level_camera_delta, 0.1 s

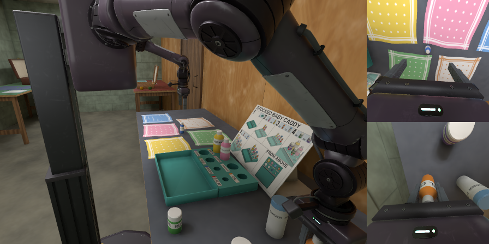R 288 400 285, 0 100 0, -27 0 96, 37. L -2 291 1218, 0 100 0, -26 0 97, 110. Base. Camera 493, 0 32 95, 100 -1 0

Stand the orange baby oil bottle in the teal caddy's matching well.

R500458500500500500495 L500500500
